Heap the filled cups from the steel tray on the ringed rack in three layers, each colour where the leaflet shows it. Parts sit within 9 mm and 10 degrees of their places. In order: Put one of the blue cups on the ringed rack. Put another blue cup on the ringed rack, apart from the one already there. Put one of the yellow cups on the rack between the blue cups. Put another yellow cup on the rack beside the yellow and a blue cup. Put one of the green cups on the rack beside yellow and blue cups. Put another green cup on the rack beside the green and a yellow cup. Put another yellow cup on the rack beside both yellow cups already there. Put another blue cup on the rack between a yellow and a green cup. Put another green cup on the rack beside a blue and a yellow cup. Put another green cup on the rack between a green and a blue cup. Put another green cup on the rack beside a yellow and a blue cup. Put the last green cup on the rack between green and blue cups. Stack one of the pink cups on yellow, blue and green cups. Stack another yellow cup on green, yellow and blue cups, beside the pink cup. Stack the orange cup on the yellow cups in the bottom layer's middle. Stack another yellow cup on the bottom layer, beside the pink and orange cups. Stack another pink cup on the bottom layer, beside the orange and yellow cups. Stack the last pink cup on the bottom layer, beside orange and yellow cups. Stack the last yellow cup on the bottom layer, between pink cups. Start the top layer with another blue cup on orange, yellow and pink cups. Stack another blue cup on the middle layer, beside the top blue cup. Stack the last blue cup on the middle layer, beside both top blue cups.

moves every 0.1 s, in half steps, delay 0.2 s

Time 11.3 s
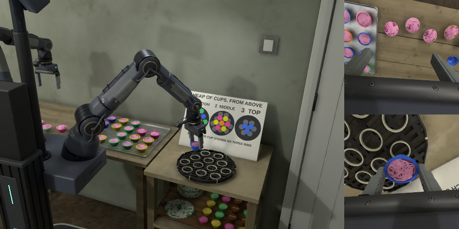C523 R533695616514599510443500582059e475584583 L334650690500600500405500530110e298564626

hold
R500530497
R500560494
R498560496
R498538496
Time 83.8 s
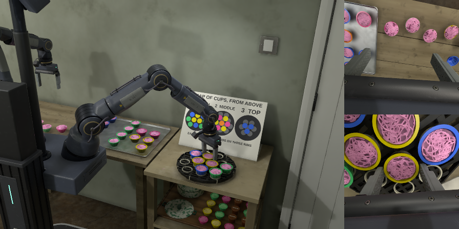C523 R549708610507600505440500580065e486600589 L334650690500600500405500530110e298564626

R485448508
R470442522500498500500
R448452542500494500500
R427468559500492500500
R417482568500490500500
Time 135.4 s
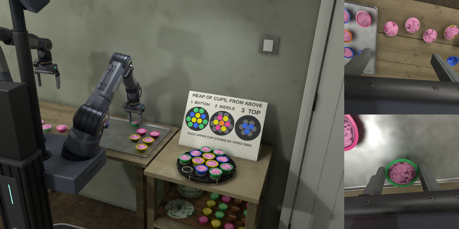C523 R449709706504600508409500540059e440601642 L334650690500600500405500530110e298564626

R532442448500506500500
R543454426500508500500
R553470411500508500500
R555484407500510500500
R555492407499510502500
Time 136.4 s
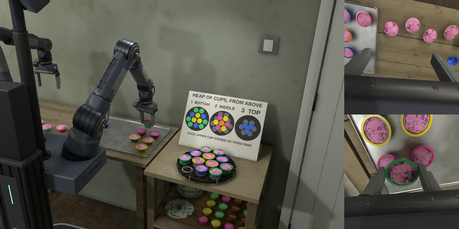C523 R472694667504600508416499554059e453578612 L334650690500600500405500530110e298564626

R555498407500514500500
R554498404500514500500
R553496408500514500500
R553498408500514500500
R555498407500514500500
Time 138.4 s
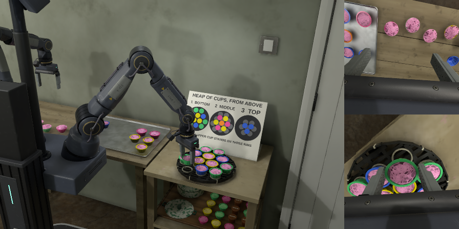C523 R521699587506600505439500579059e470578576 L334650690500600500405500530110e298564626

hold
hold
R496498499
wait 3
R497518497
R496536499
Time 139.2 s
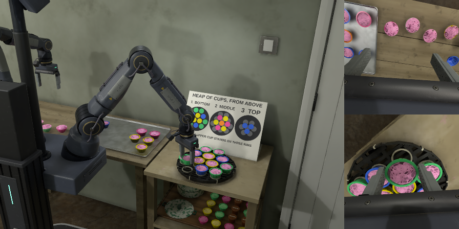C523 R520699587507600505439500579059e469578576 L334650690500600500405500530110e298564626

R496540499
R498530499
R498518499501502498500
R498512499501502498506
R498504499500500500500
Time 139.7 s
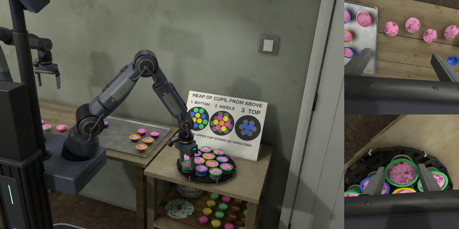C523 R520707587507600505439500580059e474583578 L334650690500600500405500530110e298564626

R498500499
hold
hold
hold
R498482499
R496464502500500500511
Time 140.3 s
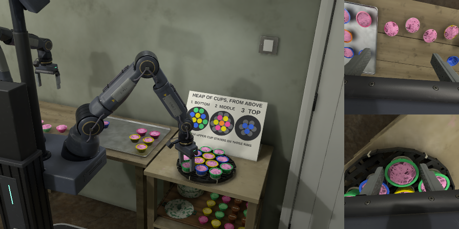C523 R520708587507600505439500580065e475583578 L334650690500600500405500530110e298564626

R488448511500498500500
R476442527500496500500
R457452553501492498500
R438470571501488498500
R429484579500486500500
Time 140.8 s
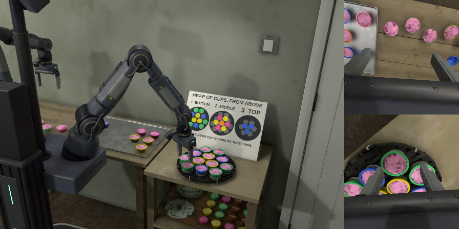C523 R515697593507600506437500578076e466575578 L334650690500600500405500530110e298564626

R425492580500484500500
R420496579503482500500
R419498578503480500500
R419498575501478498500
R418500572501478498500
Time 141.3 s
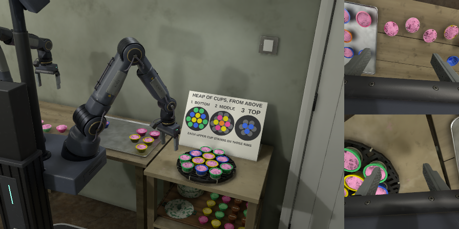C523 R498695612507599508427500569076e459571581 L334650690500600500405500530110e298564626

R415500570503478500500
R413500570503476500500
R411500566502476501500
R411500563502476501500
R409500561503474500500
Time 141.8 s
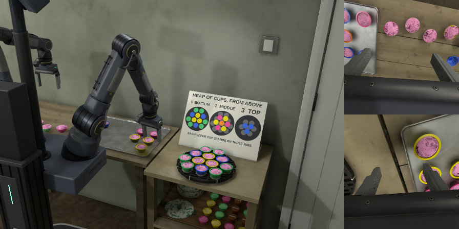C523 R473695633506599510413500550076e453569591 L334650690500600500405500530110e298564626

R405500560503474500500
R403500556503474500500
R406498550503474500500
R401498549503474500500
R398500549503474500500
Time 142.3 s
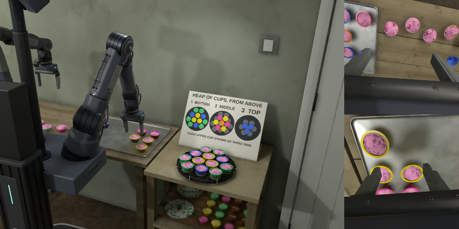C523 R451695648504599512405500531076e446569600 L334650690500600500405500530110e298564626

R398500547503474500500
R397500542503474500500
R398500538503476500500
R399500534502478501500
R396498534502478501500
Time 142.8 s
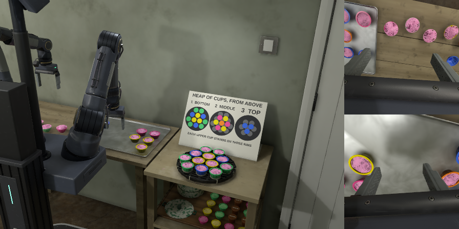C523 R421695661501599515400501505076e431570613 L334650690500600500405500530110e298564626

R393498531502478501500
R394500527503480500500
R394502524503482500500
R392504523502482501500
R395508520502484501500
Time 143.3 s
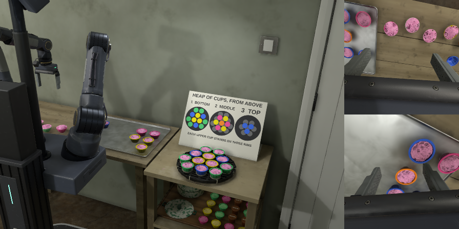C523 R396696669499599516401501488076e419573620 L333650690500600500405500530110e298564626

R407514515502488501500e451524526
R421518511502492501500
R447520506502494501500
R469522502502496501500
R487514499
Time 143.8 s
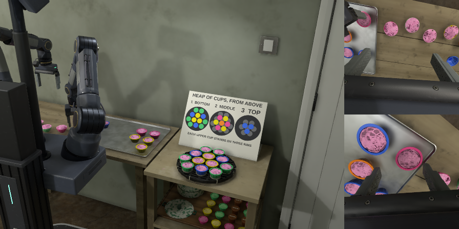C523 R371699674496599517403500476076e405579626 L333650690500600500405500530110e298564626

hold
R501500498
hold
R501502498
R501520498
R503540500
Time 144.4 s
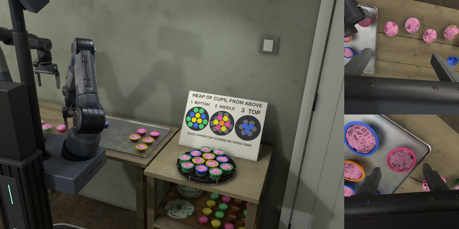C523 R368702674496598517403500475076e401581628 L333650690500600500405500530110e298564626

R501544498
R501532498
R500516497
hold
R501498498
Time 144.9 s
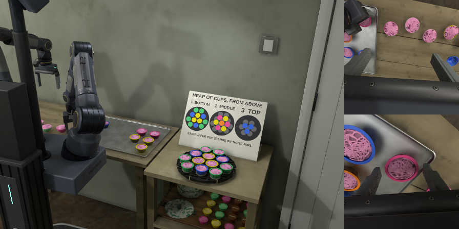C523 R368710674496598517403500475076e397586632 L333650690500600500405500530110e298564626

R501498498500500500480
hold
hold
R501498498
hold
hold
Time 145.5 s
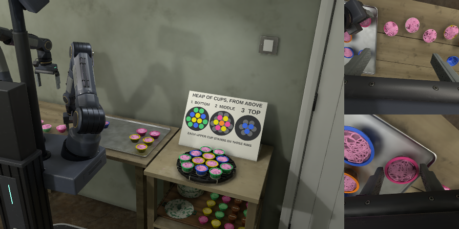C523 R368711674496598517403500475059e397586633 L333650690500600500405500530110e298564626

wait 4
R503498497
hold
hold
hold
R501482498
R503462497
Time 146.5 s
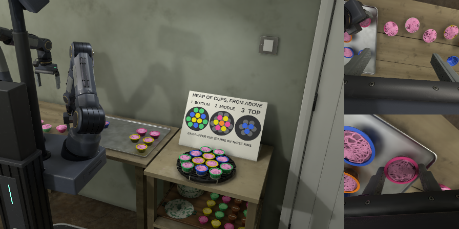C523 R369711674496598517403500475059e397586633 L333650690500600500405500530110e298564626

R515444495500502500500
R535436493500506500500
R566442491500512500500
R593454485500514500500
R609470481500516500500
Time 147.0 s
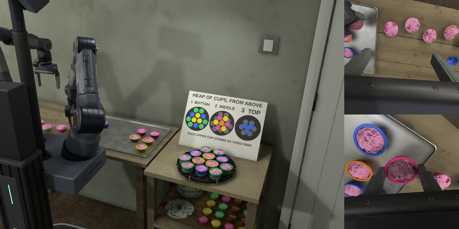C523 R374699674496598517402500478059e403579627 L333650690500600500405500530110e298564626

R615482478500520500500
R612490475500522500500
R612492473500522500500
R614492470498524499500
R614494467498526499500
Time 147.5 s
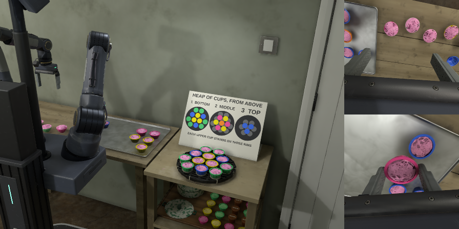C523 R405693668499598518400499497059e424571616 L333650690500600500405500530110e298564626

R611494464501526498500
R612494460501528498500
R608494459500528500500
R606494457500530500500
R610494453498530499500
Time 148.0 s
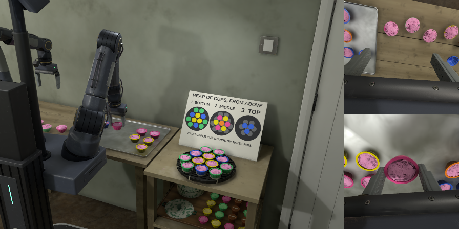C523 R435691659503598517402500522059e437568605 L334650690500600500405500530110e298564626

R603492452498528499500
R604492448500530500500
R604494445500532500500
R600494444500530500500
R599494441500530497500
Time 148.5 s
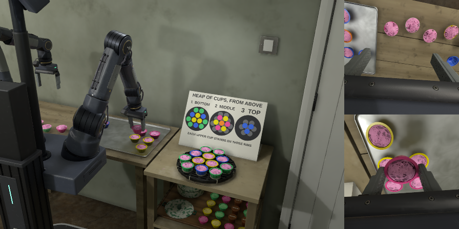C523 R463690645508598515412499548059e447567594 L334650690500600500405500530110e298564626

R598494437500530497500
R595492434500528500500
R595492431500528500500
R593494430500526500500
R589494429498524499500
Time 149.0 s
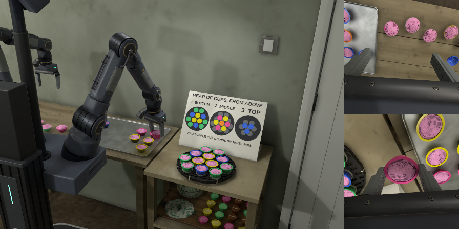C523 R489688629512598513428499569059e452568585 L334650690500600500405500530110e298564626

R589494426498524499500
R587494422500524500500
R584494419500522500500
R584496416500520500500
R578500420500516497500
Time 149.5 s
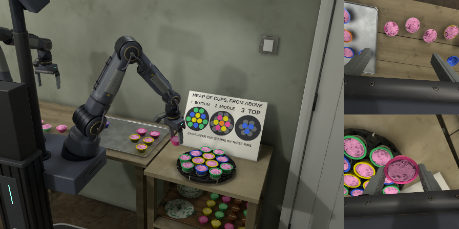C523 R513687609514599510445499583059e458571580 L334650690500600500405500530110e298564626

R569506427500514497500
R558510434498512499500
R541516450500508500500
R525520471
R510514485
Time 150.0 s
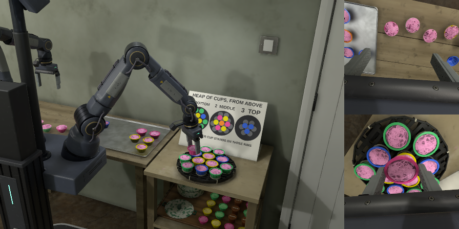C523 R530690591515599508455500589059e467576579 L334650690500600500405500530110e298564626

hold
hold
R497496500500502500500
hold
hold
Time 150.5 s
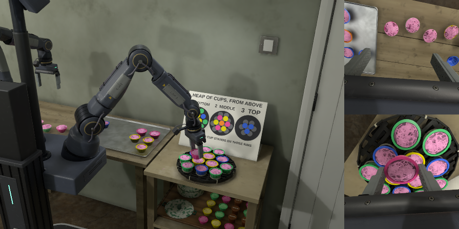C523 R531692589515598508456500590059e468577579 L334650690500600500405500530110e298564626

hold
hold
hold
R497498500
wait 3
R497520497
R495540496
R494542498
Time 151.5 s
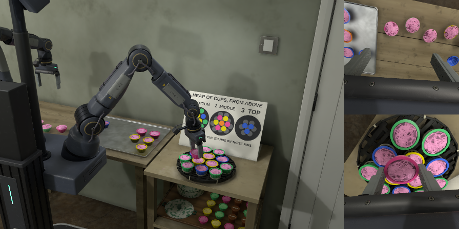C523 R531692590515598508456500590059e469578579 L334650690500600500405500530110e298564626

R497530497
R498520499
R498512499500500500511
hold
R498500499
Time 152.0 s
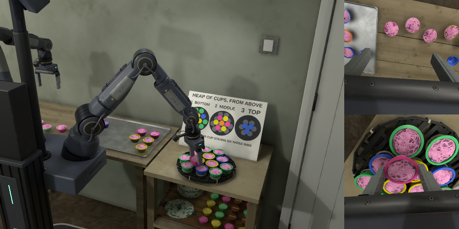C523 R531701589515599508456500590059e473582580 L334650690500600500405500530110e298564626

hold
hold
hold
R498480499
R496462502500500500505
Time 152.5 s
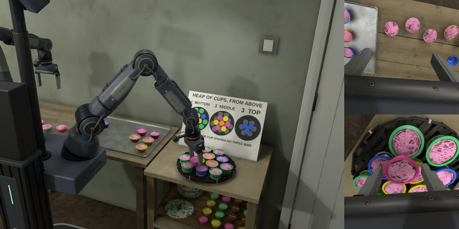C523 R531701589515599508456500590070e473582580 L334650690500600500405500530110e298564626

R484448512500498500500
R471446528
R450460552500496500500
R433480571500494500500
R423494582500492500500
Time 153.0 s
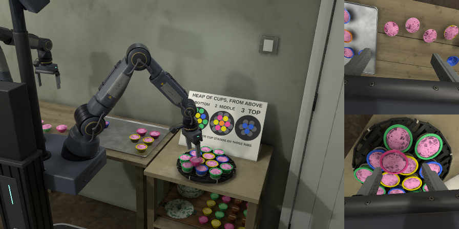C523 R527691594515599508455500589075e467576580 L334650690500600500405500530110e298564626

R421502582500492500500
R422508580500492500500
R422510583500490500500
R423510582500490500500
R421510582500490500500
